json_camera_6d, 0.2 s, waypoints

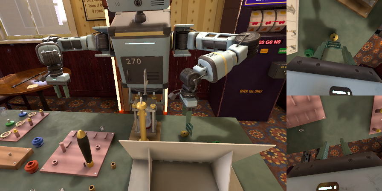R -447 -1 860, 5 88 47, -99 -2 13, 38. L 214 105 769, 5 88 47, -7 -47 88, 53. Base. Camera 1346, -5 -88 -47
{"right": {"position": [-0.447, -0.001, 0.860], "rotation": [-0.129, 0.471, -0.873, -0.991, -0.021, 0.135], "gripper": 0.038}, "left": {"position": [0.214, 0.105, 0.769], "rotation": [-0.996, 0.076, -0.041, -0.072, -0.470, 0.880], "gripper": 0.053}, "base": [0.000, 0.000, 0.000]}

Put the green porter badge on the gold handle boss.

{"right": {"position": [-0.447, -0.001, 0.860], "rotation": [-0.129, 0.470, -0.873, -0.991, -0.021, 0.135], "gripper": 0.038}, "left": {"position": [0.216, 0.113, 0.773], "rotation": [-0.995, 0.082, -0.052, -0.085, -0.469, 0.879], "gripper": 0.053}, "base": [0.000, 0.000, 0.000]}
